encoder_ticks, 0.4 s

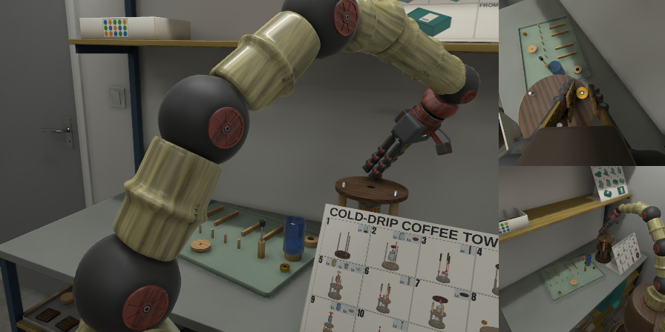R joints 45 29 15 66 38 75 -104, 643 -373 1117, 41 43 -80, 73 -68 0, 27. Torso joints 184. Base. Camera -361 -225 1397, 94 17 -28, 19 -98 2
2557,2376,2217,2800,2483,2898,869,27,184,0,0,2048

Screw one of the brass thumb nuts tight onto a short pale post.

2551,2283,2255,2902,2514,2743,992,23,184,0,0,2048
